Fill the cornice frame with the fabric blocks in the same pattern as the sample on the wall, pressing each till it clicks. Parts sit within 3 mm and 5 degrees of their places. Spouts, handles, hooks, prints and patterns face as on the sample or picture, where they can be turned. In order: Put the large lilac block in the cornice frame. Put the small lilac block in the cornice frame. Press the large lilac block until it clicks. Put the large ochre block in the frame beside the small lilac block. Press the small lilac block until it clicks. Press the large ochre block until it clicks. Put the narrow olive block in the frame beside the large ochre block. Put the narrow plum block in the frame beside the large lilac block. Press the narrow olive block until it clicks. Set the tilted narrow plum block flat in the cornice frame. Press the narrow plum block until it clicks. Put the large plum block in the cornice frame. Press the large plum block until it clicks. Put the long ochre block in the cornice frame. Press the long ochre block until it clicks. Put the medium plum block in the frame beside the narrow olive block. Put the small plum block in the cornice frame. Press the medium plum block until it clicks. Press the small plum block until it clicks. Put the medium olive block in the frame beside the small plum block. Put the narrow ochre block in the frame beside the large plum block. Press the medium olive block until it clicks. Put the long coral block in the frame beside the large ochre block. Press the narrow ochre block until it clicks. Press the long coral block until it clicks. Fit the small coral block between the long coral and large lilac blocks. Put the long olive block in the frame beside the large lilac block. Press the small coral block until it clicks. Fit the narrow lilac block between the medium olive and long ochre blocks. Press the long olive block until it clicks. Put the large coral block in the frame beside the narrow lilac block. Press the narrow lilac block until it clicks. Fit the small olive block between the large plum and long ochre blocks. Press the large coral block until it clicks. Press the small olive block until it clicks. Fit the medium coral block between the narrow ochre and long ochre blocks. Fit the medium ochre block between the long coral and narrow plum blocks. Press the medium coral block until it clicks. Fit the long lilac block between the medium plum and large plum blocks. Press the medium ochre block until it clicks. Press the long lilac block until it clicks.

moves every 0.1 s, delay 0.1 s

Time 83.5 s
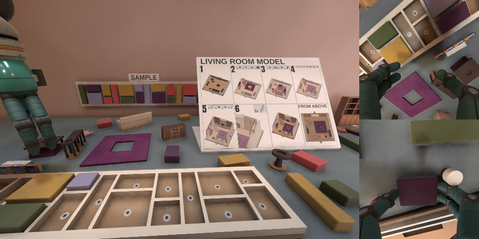C519 R662549323500600500526500597069t500454645i512540647m488540646e633470258 L425531308500600499418501557070t500544646i512457647m488457646e382443255

Rt500517498i500485498m500486498
R499497500
R499482500
R496466500500499500500
R481460496500494500500
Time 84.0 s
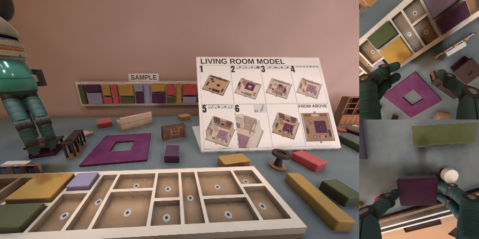C519 R662543323500600500526500597068t500455645i512540647m488540646e633468257 L425531308500600499418501557070t500544646i512457647m488457646e382443255

R463464492500488500500
R449476489500484500500
R441489487500483501500
R437497487500482501500
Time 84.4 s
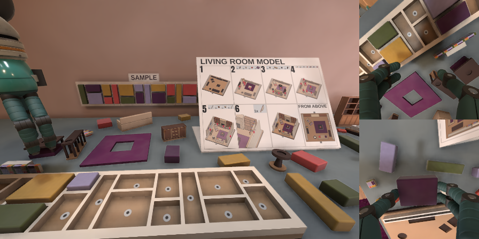C519 R645531320501600500508500600068t500455645i512540647m488540646e635455249 L425531308500600499418501557070t500544646i512457647m488457646e382443255

R437499487500482501500
R437500487499482501500
R437500488499482501500
R436500487500482501500
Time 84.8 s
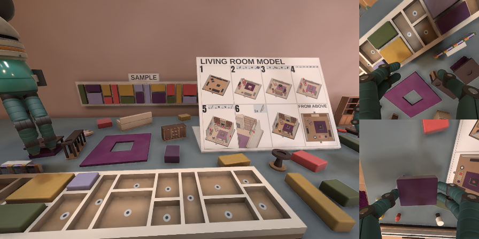C519 R618530314501600500481500598068t500455645i512540647m488540646e635449245 L425531308500600499418501557070t500544646i512457647m488457646e382443255

R437500487500482501500
R437500487500482501500e497513517
R436500487499482501500e496516522
R437499487499482501500
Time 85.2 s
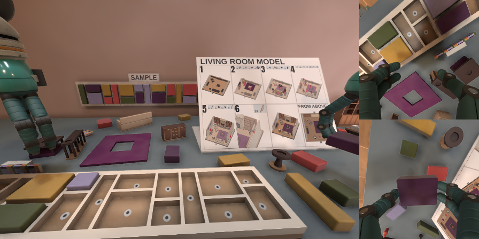C519 R590530308501600500455500589068t500455645i512540647m488540646e634453250 L425531308500600499418501557070t500544646i512457647m488457646e382443255

R437500487499482501500
R437500487500483501500
R437500487500483501500
R437500486500482500500
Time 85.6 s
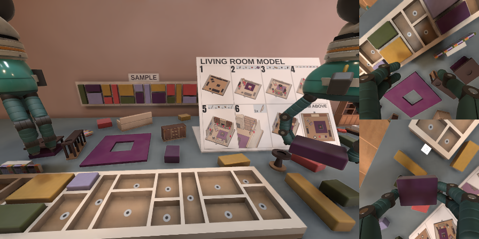C519 R567530303500600500436500576068t500455645i512540647m488540646e629464264 L425531308500600499418501557070t500544646i512457647m488457646e382443255

R437500486500482500500
R437499486500482501500e453522544
R438500487500482501500e447517541
R438500486500482500500
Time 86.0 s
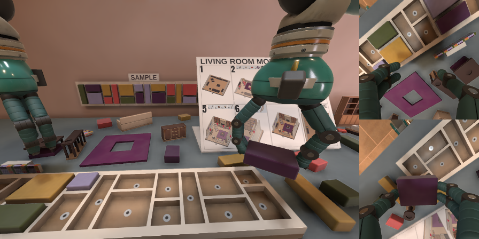C519 R536530297500600500416500553068t500455645i512540647m488540646e612476284 L425531308500600499418501557070t500544646i512457647m488457646e382443255

R438500486500482500500
R437500486500482501500
R437500486500483501500
R438500486500483500500
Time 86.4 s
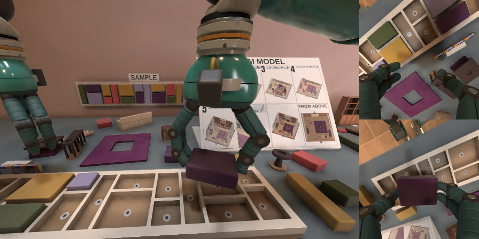C519 R509530291500600500404500529068t500455645i512540647m488540646e586482298 L425531308500600499418501557070t500544646i512457647m488457646e382443255

R440501486500482500500
R447505488500484501500
R457509490500487501500
R472515494500490501500
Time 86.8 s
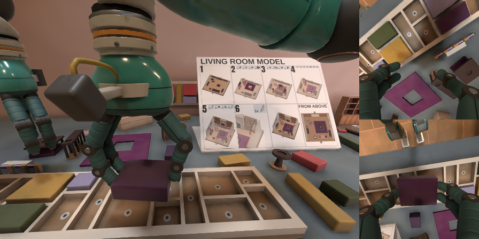C519 R487531287501600500400501507068t500455645i512540647m488540646e559483303 L425531308500600499418501557070t500544646i512457647m488457646e382443255

R484517496500492501500
R494512498
R498504500
hold
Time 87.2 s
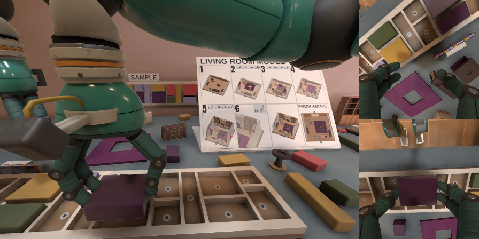C519 R479537285500600500400500496068t500455645i512540647m488540646e551486302 L425531308500600499418501557070t500544646i512457647m488457646e382443255

hold
R500504503500500499500
R500509505500501499500
R500512504500501499500
R500514502
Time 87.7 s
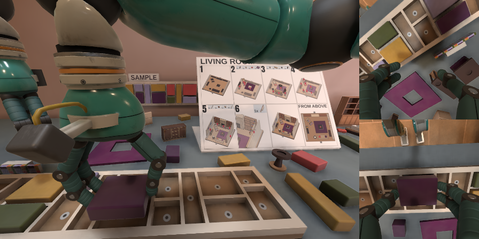C519 R478538286501600500400501496068t500455645i512540647m488540646e550487301 L425531308500600499418501557070t500544646i512457647m488457646e382443255

R500514500
R500512499
R500507500
hold
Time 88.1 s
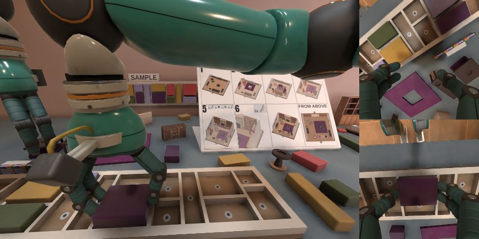C519 R478544286501600500400501497068t500455645i512540647m488540646e551490301 L425531308500600499418501557070t500544646i512457647m488457646e382443255

hold
Rt500513499i500489499m500490499
R500502500t500504500i500496500m500497500
R500501500t500499500i500501500m500501500
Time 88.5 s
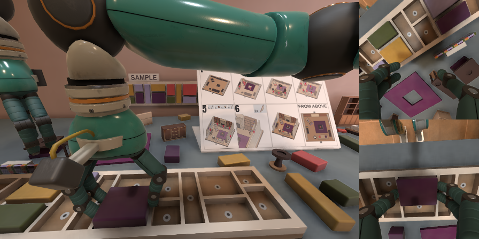C519 R478545286501600500400501497068t500454645i512539646m488540646e551490301 L425531308500600499418501557070t500544646i512457647m488457646e382443255

R501499500t500498500i500502500m500502500
R502492500t500497500i500504500m500503500
R502486500501500500500t500496500i500504500m500504500
R501489500t500497500
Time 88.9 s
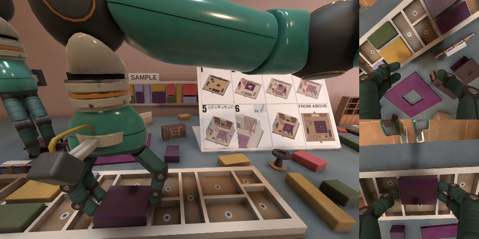C519 R479543286501600500400501497074t500452645i512542646m488542646e551489301 L425531308500600499418501557070t500544646i512457647m488457646e382443255

Rt500501500i500504500m500505500
hold
R500500500
Rt500506500i500495500m500495500
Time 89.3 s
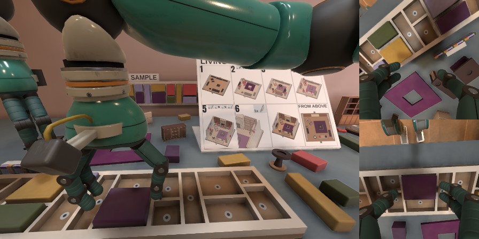C519 R479541286501600500400501497078t500451645i512546646m488547646e551488301 L425531308500600499418501557070t500544646i512457647m488457646e382443255

Rt500513500i500488500m500488500
R500501500i500488500m500488500
R500502500t500512500i500488500m500488500
R500502500t500502500i500498500m500498500
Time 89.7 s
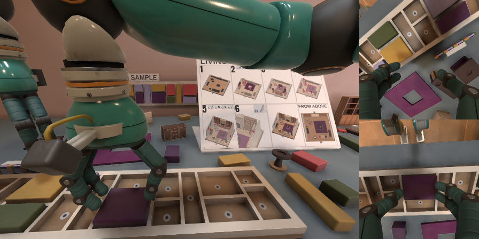C519 R479541286501600501400501497057t500463645i512536647m488537646e551488301 L425531308500600499418501557070t500544646i512457647m488457646e382443255

R500502500t500507499i500494499m500494499
R500502500t500501500i500499500m500499500
R500506500t500507499i500495499m500495499
R500510500t500501501i500499501m500498501
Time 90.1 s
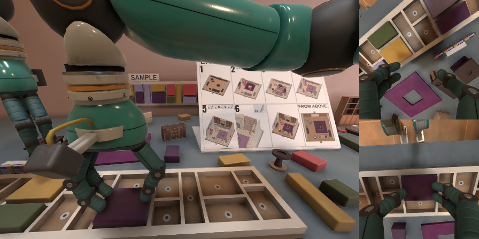C519 R479542286501600500400501497047t500468645i512531646m488532646e551488301 L425531308500600499418501557070t500544646i512457647m488457646e382443255

R501512500t500505499i500497500m500497500
R501514500i500497500m500497500
R502514500
R502514500
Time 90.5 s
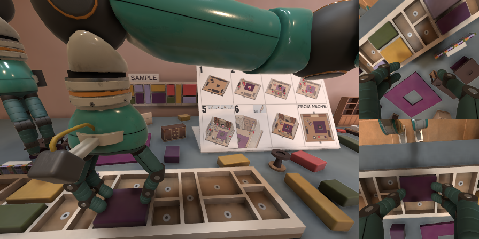C519 R478543287499600501400499497047t500466645i512530645m488530645e551489301 L425531308500600499418501557070t500544646i512457647m488457646e382444255

hold
hold
R504492500500500499500i500498501e502492503 L516499506501506500500
R510472501t500505500i500500501m500500501e507481505 L533500511501513500500
R525464503500501500500t500497501i500504501m500503501e523479506 L548499514500519501500
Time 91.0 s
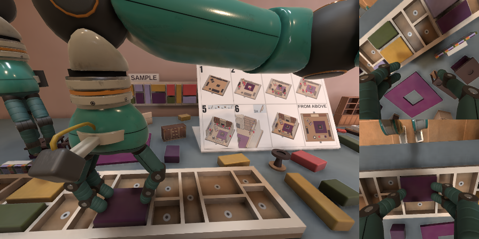C519 R479543287500600500400500497046t500467645i512530645m488530645e552489301 L426531308500600499418501557070t500544646i512457647m488457646e383444257

R543472504t500493501i500506501m500506501 L556499516500522501500
R554486504500501500500 L560501516500523500500e541502534
R557493505500501500500t500496500 L559500517501523500500
R558498505 L559500517501523500500
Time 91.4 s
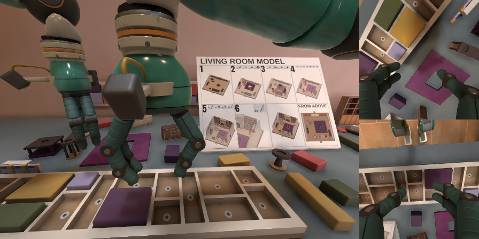C519 R495530288499600501400499498050t500466645i512533646m488533647e568482302 L450531315499600499441500581070t500544646i512457647m488457646e398444271

R558500505499502499500i500501500 L559502516500523500500
R558500505 L559501516500523500500
R558500505 L557503516500522500500
R558500504500501500500 L550507514501520500500
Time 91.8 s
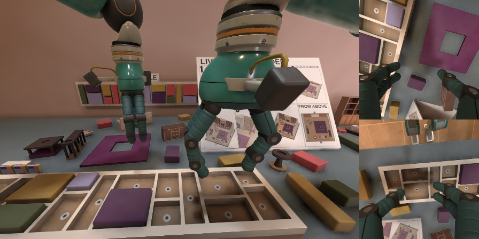C519 R521530289500600501400500500053t500464645i512534647m488535647e595479295 L476531323499600500473500596070t500544646i512457647m488457646e419448282

R559500504 L540512511501517499500
R558501505499501499500 L526517508501513500500
R555503505499502499500 L514520505501510500500
R547507504 L505514502
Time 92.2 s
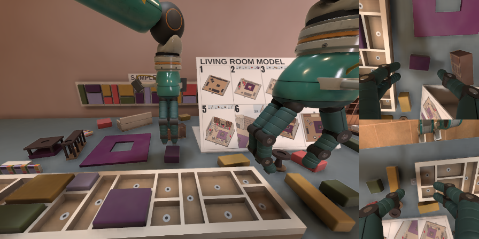C519 R546530291500600500400500501053t500464645i512535647m488535647e619471278 L494536328499600500498500600070t500544646i512457647m488457646e435456287

R537512503
R524517502 L499500500500500500500
R513519501
R505513501
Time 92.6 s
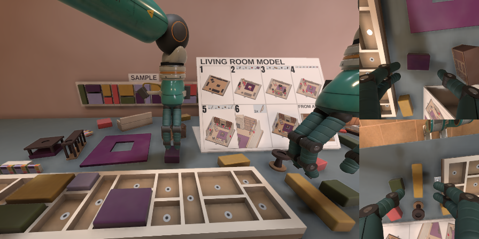C519 R562535292500600500400500503053t500464645i512535647m488535647e630465263 L495539328499600501503499600070t500544646i512457647m488457646e437458287

hold
hold
hold
R497513500500501499500t500505500i500495500m500495500 L499513499500500499500
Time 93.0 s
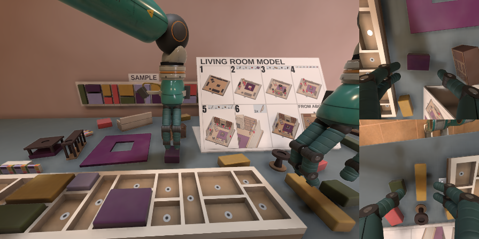C519 R563538292500600500400500503053t500464645i512535647m488535647e630465263 L495539328499600501503499600070t500544646i512457647m488457646e437458287

R495525501500502499500 L497524498499499499500
R496527501500502500500t500505500i500495500m500495500 L497527498
R499520501t500505500i500495500m500495500 L499519500
R500512499t500505500i500495500m500495500 L500512500
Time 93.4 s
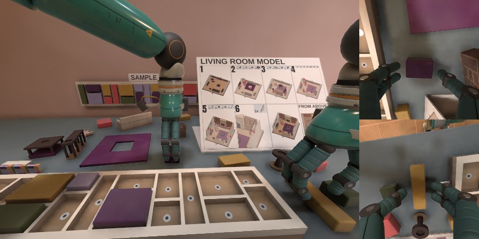C520 R562547293501600500400501505044t500469645i512530647m488530647e629471265 L494548327500600500502500600070t500544646i512457647m488457646e437462287

R500505499t500505500i500495500m500495500
R500502500t500505500i500495500m500495500 L500502500
Rt500505500i500495500m500495500
Rt500505500i500495500m500495500
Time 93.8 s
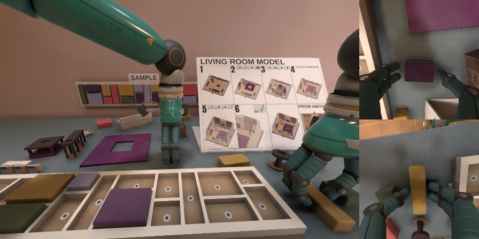C519 R562549293501600500400501505032t500475645i512524647m488524647e629473265 L494550327500600500502500600070t500544646i512457647m488457646e437464287

Rt500505500i500495500m500495500
Rt500505500i500495500m500495500
Rt500501500i500499500m500499500
Rt500505498i500496498m500495498
Rt500511496i500492497m500491497
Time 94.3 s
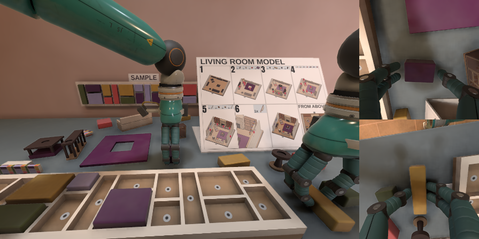C519 R562549293501600500400501505025t500478646i512521647m488521647e629473265 L494550327500600500502500600070t500544646i512457647m488457646e437465287

Rt500516494i500488496m500488496 Lt500496500i500504500m500504500
Rt500515494 Lt500488500i500512500m500512500
Rm500488496 Li500512500m500512500
Lt500499500i500501500m500501500
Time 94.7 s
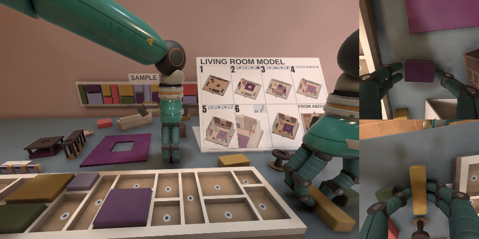C519 R562549293501600500400501505023t500480645i512520646m488520647e629473265 L494550327500600500502500600062t500540646i512460647m488460646e437465287

Lt500496499i500502500m500502500
Lt500490498i500506499m500506499
Lt500484496i500511498m500511498
Lt500486497i500511498m500511498
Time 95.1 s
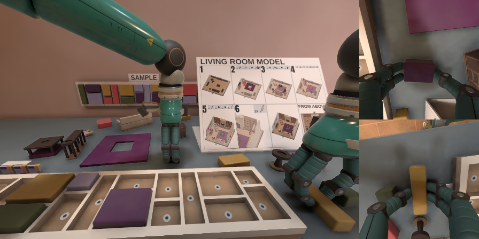C519 R562549293501600500400501505022t500480645i512520646m488520647e629473265 L494550327500600500502500600053t500535645i512464647m488464646e437465287

Lt500485497i500514498m500514498
Lt500485497
hold
R500497500 L500497500
R500484500 L500483499
R497469501 L497467500e493476498
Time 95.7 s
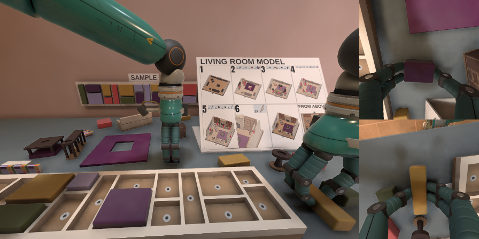C519 R562548293501600500400501505022t500480645i512520646m488520647e629473265 L494549327500600500502500600052t500535645i512466647m488466646e437464287

R485461500500499500500e493485510 L482460501500502500500
R470461499 L465463501500505500500
R454471500500498500500 L450473502500507500500
R444486499499498500500 L441488502500508500500
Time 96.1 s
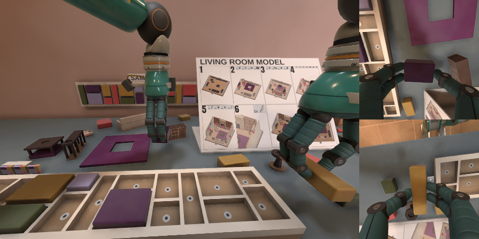C519 R556534293500600501400500504022t500480645i512520646m488520647e626468270 L487535328500600500505500600052t500535645i512466647m488466646e429454286

R441495499499498500500 L439496503500509500500
R440498499500498500500 L439498503500509500500
R441500499500497500500 L438499503500508501500
R443502499e443510529 L438499503500508501500
